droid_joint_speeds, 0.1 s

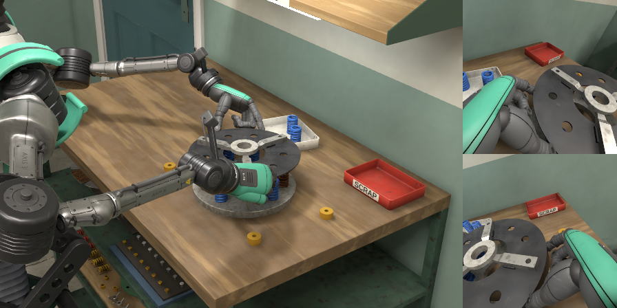R joints 116 120 -122 130 77 -27 57, 424 -355 83, 35 65 -67, 87 -49 -2, 56, tips 12 -3 125, 12 91 126, 6 45 63, -10 43 56, -22 41 51. L joints 63 14 -59 80 75 -48 35, 529 -165 81, -35 -65 -67, -88 48 0, 62, tips 14 6 124, 14 -99 125, 6 -44 74, -10 -40 66, -21 -39 60. Torso joints 237. Base. Camera -244 -1310 796, 48 73 -48, 84 -55 0

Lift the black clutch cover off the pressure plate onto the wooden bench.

[0.21, 0.06, 0.21, 0.20, -0.01, -0.41, 0.22, 0.56, -0.010, -0.018, -0.006, -0.001, 0.013, -0.005, 0.000, 0.004, 0.016, 0.002, -0.006, 0.011, 0.000, 0.000, 0.000, 0.19, 0.11, 0.08, 0.18, 0.04, -0.22, 0.17, 0.51, 0.000, 0.000, 0.000, 0.012, 0.013, 0.001, 0.000, 0.000, 0.000, 0.000, 0.000, 0.000, 0.000, 0.000, 0.000, -0.005, 0.000, 0.000, 0.00]
